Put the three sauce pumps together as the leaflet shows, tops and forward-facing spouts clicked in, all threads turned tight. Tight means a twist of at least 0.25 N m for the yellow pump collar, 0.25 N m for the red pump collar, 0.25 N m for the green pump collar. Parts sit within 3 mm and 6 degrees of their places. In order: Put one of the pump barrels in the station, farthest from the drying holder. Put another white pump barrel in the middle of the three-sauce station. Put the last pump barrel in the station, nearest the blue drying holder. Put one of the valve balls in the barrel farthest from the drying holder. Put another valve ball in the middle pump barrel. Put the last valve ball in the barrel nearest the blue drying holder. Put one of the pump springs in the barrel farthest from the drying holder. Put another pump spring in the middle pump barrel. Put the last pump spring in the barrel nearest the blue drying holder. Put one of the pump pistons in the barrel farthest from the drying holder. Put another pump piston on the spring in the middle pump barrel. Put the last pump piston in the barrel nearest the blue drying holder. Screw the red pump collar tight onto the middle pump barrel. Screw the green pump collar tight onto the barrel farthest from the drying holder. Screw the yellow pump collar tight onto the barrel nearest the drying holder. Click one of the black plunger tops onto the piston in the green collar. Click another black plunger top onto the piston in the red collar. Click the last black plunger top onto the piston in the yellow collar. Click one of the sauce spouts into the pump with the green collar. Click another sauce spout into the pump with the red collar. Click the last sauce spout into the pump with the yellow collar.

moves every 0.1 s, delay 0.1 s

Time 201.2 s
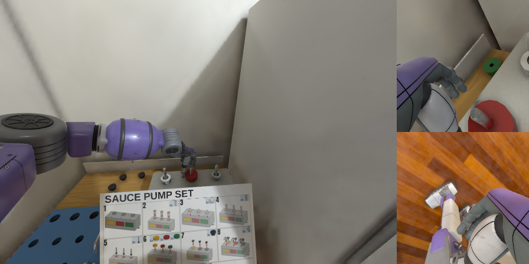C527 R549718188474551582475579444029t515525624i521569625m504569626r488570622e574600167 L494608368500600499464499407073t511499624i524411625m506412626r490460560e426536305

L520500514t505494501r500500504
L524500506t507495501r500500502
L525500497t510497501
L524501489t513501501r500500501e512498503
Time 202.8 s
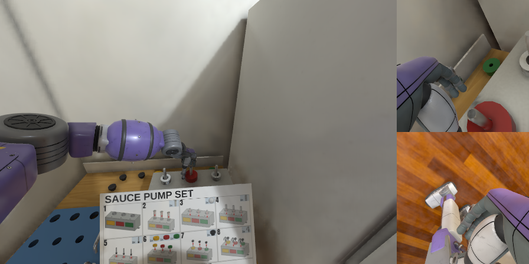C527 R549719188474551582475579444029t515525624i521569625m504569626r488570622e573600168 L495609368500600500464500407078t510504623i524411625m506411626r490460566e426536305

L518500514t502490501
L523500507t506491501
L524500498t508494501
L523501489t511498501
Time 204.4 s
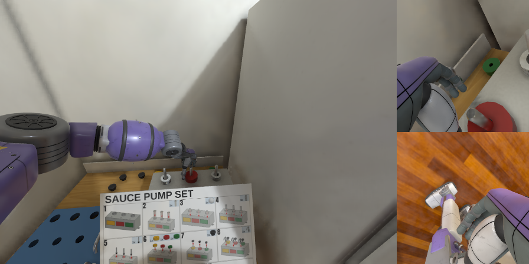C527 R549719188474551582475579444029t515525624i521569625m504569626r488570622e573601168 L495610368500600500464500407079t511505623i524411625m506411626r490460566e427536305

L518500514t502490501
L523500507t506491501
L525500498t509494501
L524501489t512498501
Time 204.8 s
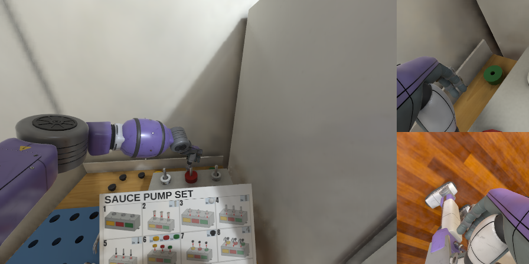C527 R549719188474551582475579444029t515525624i521569625m504569626r488570622e573601167 L501609373500600500464500407065t505491623i524411625m506411626r490460566e434537307

L517501481t513504501e504496501
L509502476t511510501e497494499
L497503476t506514500
L488502479t501516500
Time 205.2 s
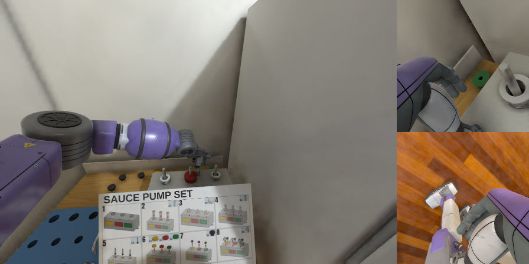C527 R548718188474551582475579444029t515525624i521569625m504569626r488570622e573600167 L507609366500600500464500407058t522485624i524411625m506411626r490460566e436536308

L479502479t495516499
L472501478t493514499
L473501482500494501500t492513499
L487500491500485500500t492501500e493498497
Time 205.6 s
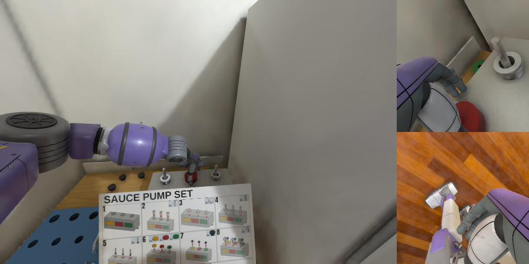C527 R549718188474551582475579444029t515525624i521569625m504569626r488570622e573600167 L498610358500600500465500406075t521501624i524411625m506411626r490460566e427535305

L498500498500485500500t495494501e505498502
L502500500500492500500t496493501
hold
Lt500497500
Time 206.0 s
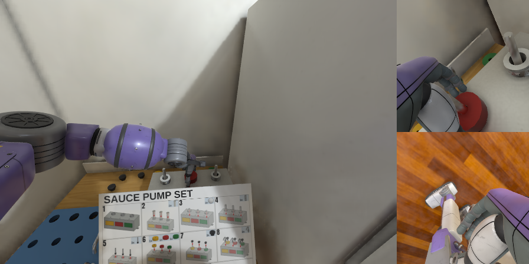C527 R548718188474551582475579444029t515525624i521569625m504569626r488570622e573600167 L497609357500600500481500402071t515498624i524411625m506411626r490460566e426535305

Lt500499500i500501500
Lt500495500i500505500m500505500
Lt500495500
Li500505500m500505500
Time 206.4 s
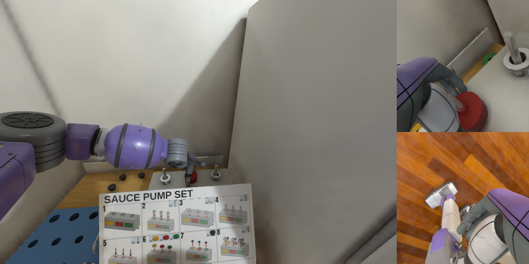C527 R549718188474551582475579444029t515525624i521569625m504569626r488570622e573600167 L497610357500600500481500402065t515494624i524414625m506414626r490460566e426535305

Lt500496500i500505500m500505500
Lt500496500i500505500m500505500
Lt500496500i500505500m500506500
Lt500496500i500505500m500506500
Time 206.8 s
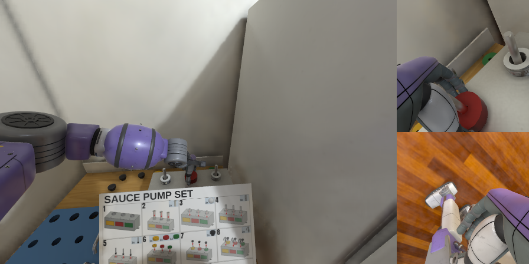C527 R549718188474551582475579444029t515525624i521569625m504569626r488570622e573600167 L497610357500600500481500402054t515489624i524419625m506420626r490460566e426535305

Lt500496500i500499500m500501500
Li500502500m500503499
Lt501487499i499506500m500507498r500499498
Lt501479497i499512499m500512497r500500497
Lt501478496i499512498m500512497
Lt501476496i499514498m500514497r500500497
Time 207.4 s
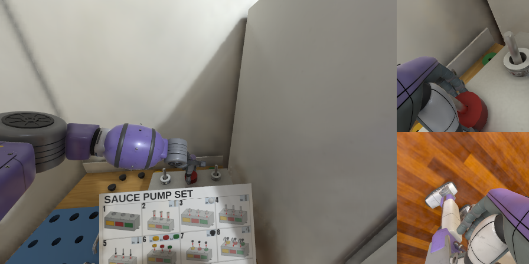C527 R549718188474551582475579444029t515525624i521569625m504569626r488570622e573600167 L497610357500600500481500402049t515486624i524421626m506422626r490460564e426535305

Lr500500497
L500500499500506500500
L500500499500515500500t501476495r500500497
L500500499500522500500
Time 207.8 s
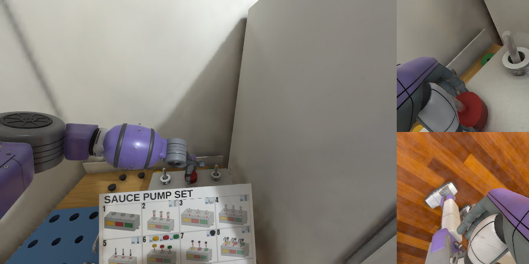C527 R549718188474551582475579444029t515525624i521569625m504569626r488570622e573600167 L497610357500600500475500403048t517486625i524421626m506423626r490460560e425535304

L501500499500525500500
L500500500500498500500t495477495m500512496r500499498
L501500499
Lt492477495r500499498
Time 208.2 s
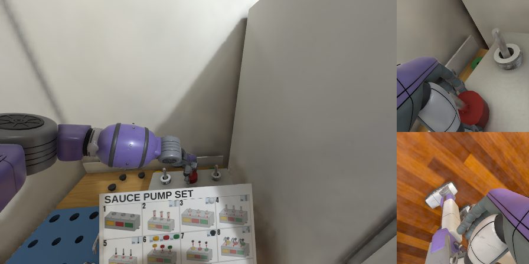C527 R549718188474551582475579444029t515525624i521569625m504569626r488570622e573600167 L497610357500600500466500406048t518486624i524421626m505424626r490459558e423535303

hold
hold
L500500500500505500500m501512497r500498499
L501500499500510500500
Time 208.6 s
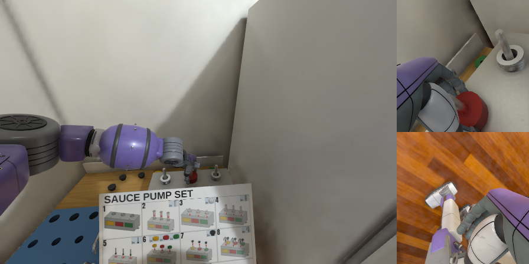C527 R549718188474551582475579444029t515525624i521569625m504569626r488570622e573600167 L497610357500600500466500406048t517486624i524421626m505423625r490458556e423536304

L501500499500512500500e497494498
L501500499500511500500
L502500498500508500500t493477495
hold
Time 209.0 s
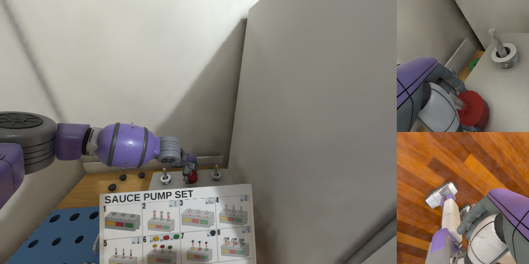C527 R549719188474551582475579444029t515525624i521569625m504569626r488570622e573601167 L496610357500600501454500411048t518485624i523421626m505424625r490456555e422534303

hold
L503499498t494483497i500511498m501508498
Lt498494500i500504500m500503500
L503498497t501501500i500499500m500499500
L503497497t501501500i500499500m500499500
L503494498t501502500i500499500m501498500
L502489499t501502500i500498500
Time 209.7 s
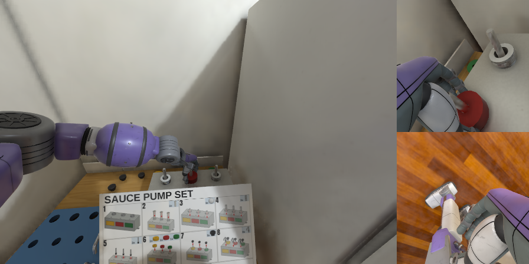C527 R549719188474551582475579444029t515525624i521569625m504569626r488570622e573601167 L497609357500600500453500412051t517487625i523419626m505421626r490456555e422534303

L501480500t500505500i500495500m500494499r500501502
L500473500t499509500i500491500m501489499r500501505
L500464500t498507500i500494500m501491500r500501505
L500459500t498504500m501495500r500501505
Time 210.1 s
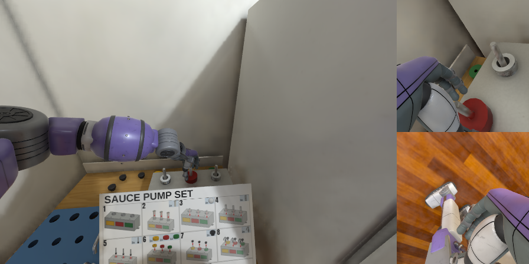C527 R549719188474551582475579444029t515525624i521569625m504569626r488570622e573601167 L497602357500600501452501412062t517492625i523414626m505415625r490457558e421531302

L499459500r500501505e498480496
L500464500r500501504e499482495
L500470500r500501503e500485496
L500478500r500501502
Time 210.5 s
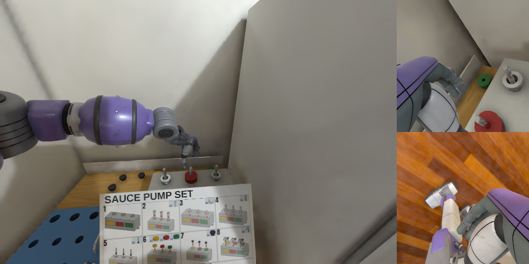C527 R549719188474550582475579444029t515525624i521569625m504569626r488570622e573601168 L497586357500600501452501412070t516496625i523411626m506410625r490459564e419523300

L500484500
L500490501
hold
hold
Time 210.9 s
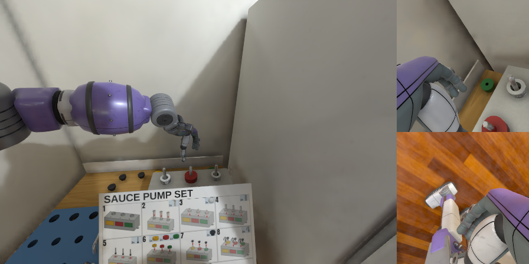C527 R549718188474551582475579444029t515525624i521569625m504569626r488570622e573600167 L497578357500600501452501412070t516496625i523411626m506410625r490460566e419520299

hold
B503502497
B512509490
B523517480
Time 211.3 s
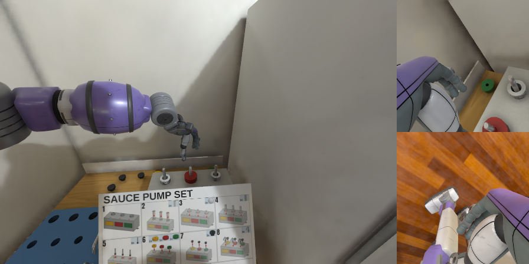C527 R548718188474550582475579444029t515525624i521569625m504569626r488570622e574600167 L497578357500600501452501412070t516496625i523411626m506410625r490460566e419520299

L498502503499500500500 B533524472
B537526468
L500500501 B536525469
B527519476
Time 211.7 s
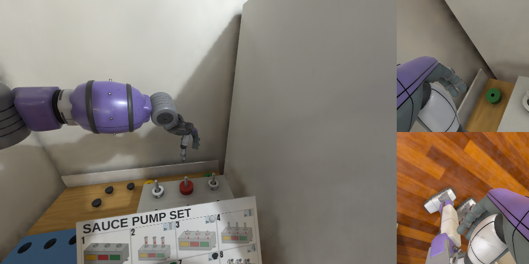C527 R549718187474551582475579444029t515525624i521569625m504569626r488570622e575600165 L497578356500600500452500412070t516496625i523411626m506410625r490460566e419520295

B515511487
hold
hold
hold
